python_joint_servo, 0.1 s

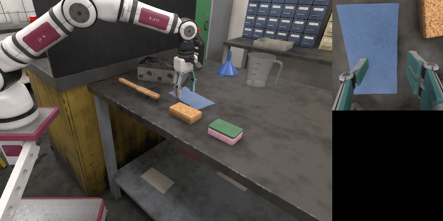R joints 91 52 16 57 -11 69 -110, 404 -683 908, 4 -5 -100, -53 84 -6, 65. Torso joints 316. Camera -402 -585 1281, 86 -2 -50, -2 -100 1
arm.servo_j([1.586, 0.916, 0.273, 0.988, -0.195, 1.205, -1.924])
arm.gripper.move(0.065)
torso.move(0.316)

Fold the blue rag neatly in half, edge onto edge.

arm.servo_j([1.539, 0.994, 0.260, 0.724, -0.201, 1.416, -1.929])
arm.gripper.move(0.093)
